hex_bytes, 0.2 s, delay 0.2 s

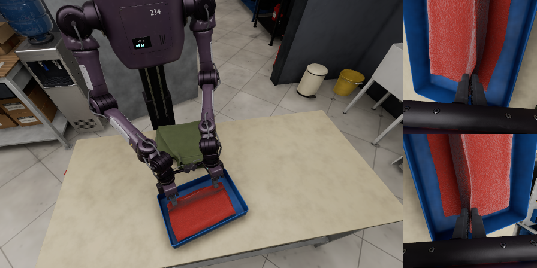R -116 795 293, 16 92 -36, 37 -39 -84, 5. L 61 796 371, 15 92 -36, -37 39 84, 4. Base. Camera 867, 0 77 64, 100 0 0

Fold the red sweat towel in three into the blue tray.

80079385A7B88007FEF077FD86F85C8448087FAFFF800800800
